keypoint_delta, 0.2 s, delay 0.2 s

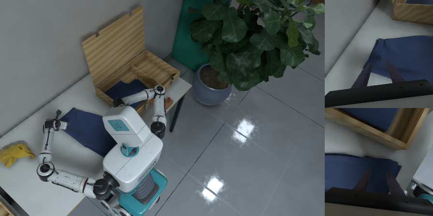R -95 1660 982, 0 100 0, 93 0 -37, 54. L -475 1651 964, 4 81 58, 99 5 -13, 56. Base. Camera 2528, 11 82 57, 99 -13 0

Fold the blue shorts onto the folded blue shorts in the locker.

R470478518497499502505499499 L549466482496527448501521469 B500500500
